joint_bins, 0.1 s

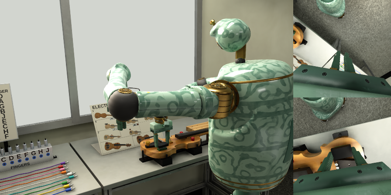R joints 82 18 -97 88 -131 95 -113, 464 -56 104, -1 -1 -100, 41 91 -2, 57. L joints 104 63 -87 114 140 -122 98, 420 300 314, -1 0 -100, -7 100 0, 13. Torso joints 370. Base. Camera -299 1100 684, 58 -78 -23, -81 -59 -3

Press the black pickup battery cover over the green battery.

127 128 128 128 127 127 129 109 128 128 128 128 128 128 128 30 128 128 128 128
